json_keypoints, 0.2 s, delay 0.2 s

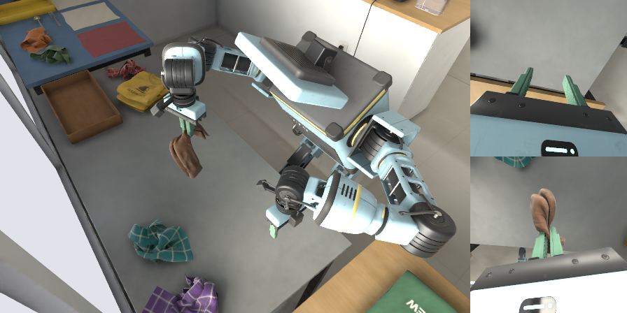R 558 -110 298, 1 -2 -100, 33 -94 2, 7. L 474 243 144, -1 0 -100, -100 -2 0, 60. Base. Camera 838 501 954, -39 -52 -76, -80 60 0
{"right": {"points": [557.2, -107.3, 418.4, 553.6, -97.3, 298.1, 562.8, -123.0, 298.8]}, "left": {"points": [474.9, 242.6, 264.1, 434.2, 242.4, 144.3, 514.5, 243.8, 143.9]}, "base": [0.0, 0.0, 0.000]}

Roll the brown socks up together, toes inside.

{"right": {"points": [581.6, -158.2, 438.1, 578.3, -147.8, 317.8, 586.1, -173.8, 318.4]}, "left": {"points": [475.0, 242.6, 264.4, 434.2, 242.4, 144.6, 514.5, 243.8, 144.2]}, "base": [-0.1, -0.1, 0.000]}
